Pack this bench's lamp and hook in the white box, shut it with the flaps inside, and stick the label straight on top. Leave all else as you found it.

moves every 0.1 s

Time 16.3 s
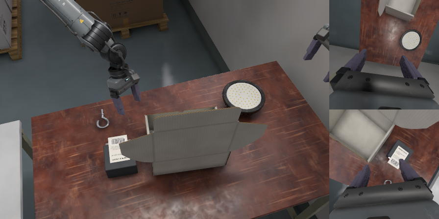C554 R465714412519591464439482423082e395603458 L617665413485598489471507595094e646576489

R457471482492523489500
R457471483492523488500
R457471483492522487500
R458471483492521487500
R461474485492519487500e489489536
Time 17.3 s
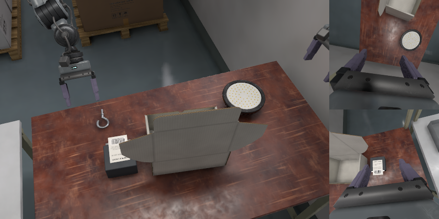C554 R433692399518574435404500473082e380592489 L617665412486598489471507595094e646576489

R500500500 B499500500
B492500503
B479499507
B465498511
B453497515
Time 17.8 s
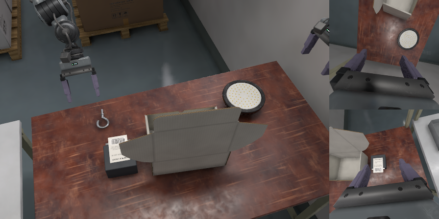C554 R432692405519574436404500471082e378592494 L617665422486598488469507595094e644576500

B445497518
B442496519
B443496519
B448497517
B457498514
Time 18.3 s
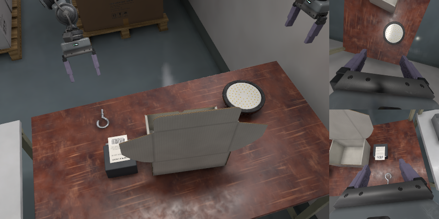C554 R430692428524574437407500464082e370592513 L613666458487598487462507592094e635576537

B469498510
B483499506
hold
hold
hold
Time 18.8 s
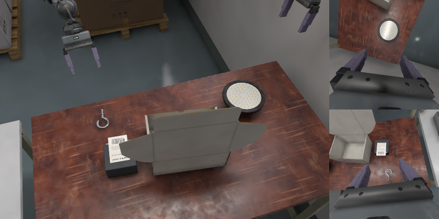C554 R429692435525574438407500462082e368592519 L611665468487598487460507592094e631576548

hold
hold
hold
R500501500 L500501500
R500504500e500504500 L500504500e500504500
R500508500e500509500 L500508500e500509500
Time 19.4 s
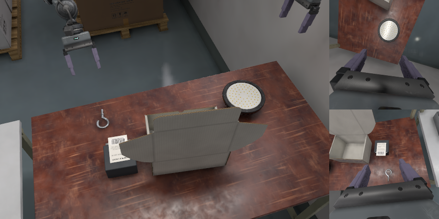C554 R429693435525574438407500462082e368593518 L611666468487598487460507592094e631576548

R500513500e500513501 L500513500e500513500
R500517500e500517500 L500517500e500516500
R500521500e501519498 L500521500e500520500
R500524500e501521497 L500524500e500523500
R500525500e501522498 L500525500e500523500
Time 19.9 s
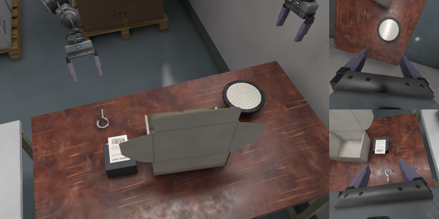C554 R429703435525574438407500462082e368602518 L611677468487598487460507592094e631586547

R500523500e500523499 L500523500e500522500
R500522500e500522500 L500522500e500522500
R500521500e500522500 L500521500e500522500
R500521500e500522501 L500521500e500522500
R500521500e500522501 L500521500e500521500
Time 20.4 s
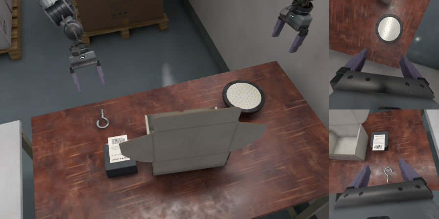C554 R429716435525574438407500462082e368615517 L611690468487598487460507592094e631599547

R500522500e500521500 L500521500e500521500
R500520500e500520500 L500520500e500521500
R500520500e500521501 L500520500e500521500
R500521500e500521500 L500521500e500521500
R500522500e500521499 L500522500e500521500
